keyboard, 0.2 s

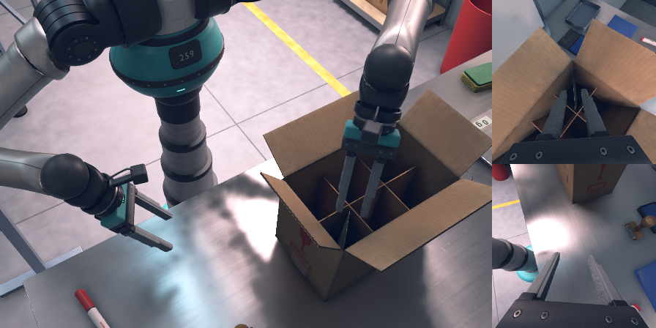R -146 761 434, 56 83 7, 11 1 -99, 56. L 179 640 411, -13 86 -49, -96 0 26, 28. Camera 1754, 1 79 61, 100 -1 0

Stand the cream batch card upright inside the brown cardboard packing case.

L> d4 r40 w11 z20
